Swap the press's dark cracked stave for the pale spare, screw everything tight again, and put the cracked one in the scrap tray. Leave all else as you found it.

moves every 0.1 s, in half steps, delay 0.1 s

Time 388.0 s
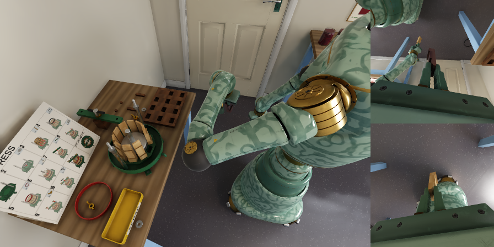C553 R604776449500600500599500517009e645661442 L536670399521591535413500550009e503625311

L486606449481498511500
L487610455481498511500
L489612463481498513500
L491614465483500513500
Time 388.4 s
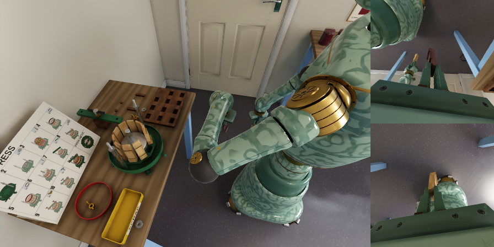C553 R604776449499600500599501517009e645661442 L533694389513597522413501549009e508632308

L490612467483500511500
L491614465481498511500
L492612469483498511500
L492610471485498509500
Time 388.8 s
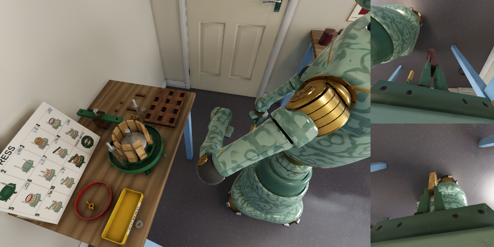C553 R604776449499600500599501517009e645661442 L531720381505600508412500548009e515641311

L496604474489498507500
L500602478492500505500
L501596484
L505594488
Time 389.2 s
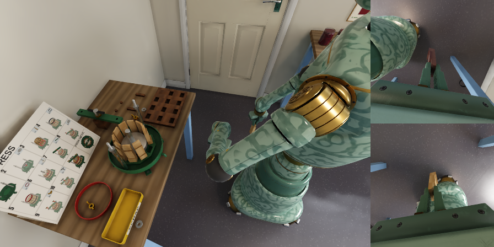C553 R604776449499600500599501517009e645661442 L530743376500600500412500548009e522649317

L505592490
L505592490
L505588490
L503580492
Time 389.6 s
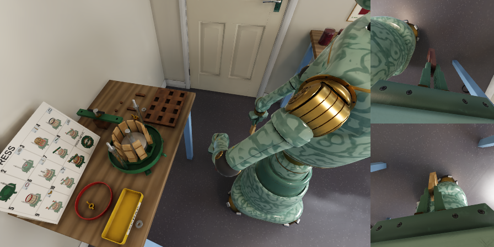C553 R604776449499600500599501517009e645661442 L531764373500600499412501548009e532657326

L503562492
L502540494
L500518496
hold
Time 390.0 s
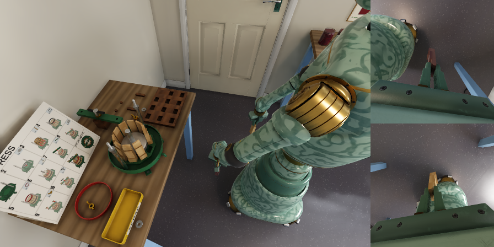C553 R604776449499600500599501517009e645661442 L532776372500600500412500548009e540660334

hold
hold
B501500499
B503498496
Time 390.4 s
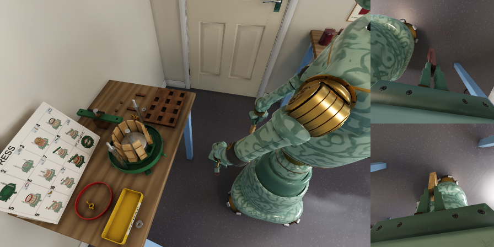C553 R604776449499600500599501517009e645661442 L531776372500600500412500548009e539660334

B507496492
B511493488
L500500502 B515491484
B518489481
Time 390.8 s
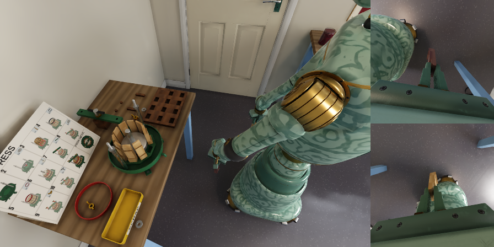C553 R606776455499600500599501514009e647661446 L530776380500600500414500551009e537660342

B521487477
B523486474
B526484471
B528483469
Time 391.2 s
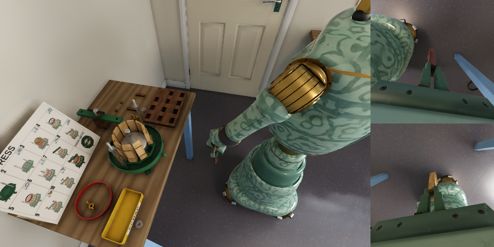C553 R610776467499600500600501506009e650661456 L529776399500600500418500557009e533660360

B530481467
R500500500 B531480466
B532480465
B532480464
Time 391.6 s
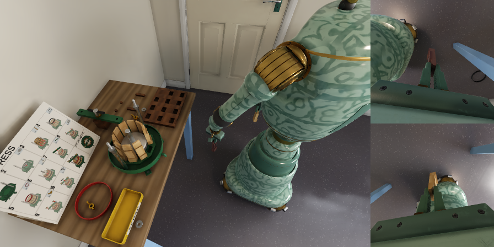C553 R618776484499600500600501495009e656661468 L530776424500600500424500565009e530660385

B532480464
B532480464
B531480465
B530481467
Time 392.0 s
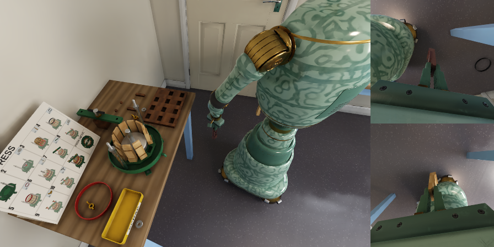C553 R628776499499600500599501484009e664661479 L534776450500600500432500573009e530660411

B529482469
B527484471
B524485473
B521487476
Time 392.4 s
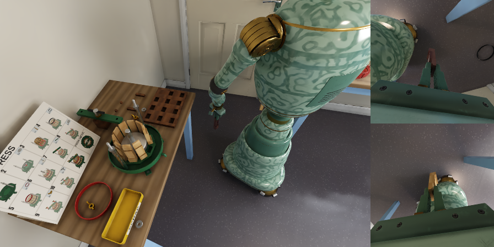C553 R637776512499600500597501476009e671661489 L539776471500600500439500579009e531660433

B518489480
B515491484
B512493487
B508495491
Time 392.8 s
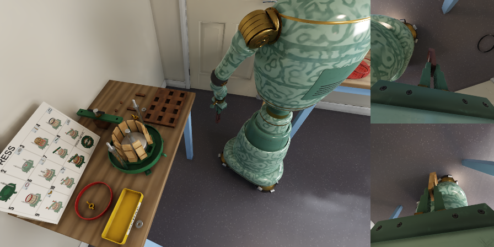C553 R643776519499600500596501471009e676661494 L543776483500600500443500582009e533660445

hold
B501500499
B502501500
B505501501
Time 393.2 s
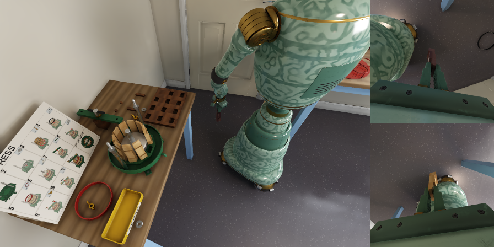C553 R643776520499600500595501470009e676661495 L543776484500600500444500583009e533660447

B508502501
B510503502
B512503502
B514504503
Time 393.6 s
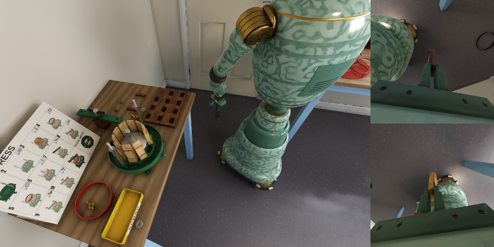C553 R641776523499600500596501470009e674661498 L541776488500600500443500582009e531660450

B517505503
B519505503
B521505503
B523506504
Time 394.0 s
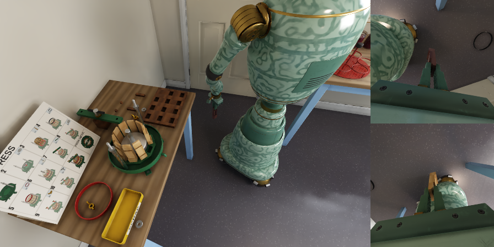C553 R635776531499600500596501471009e668661506 L535776494500600500443500582009e526660456

B525507505
B527508505
B528508505
B529508505
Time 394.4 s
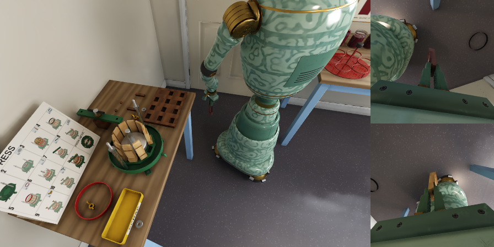C553 R627776541499600500596501473009e660661517 L528776502500600500441500581009e519660465

B531508505
B532509506
B533509506
B533509506
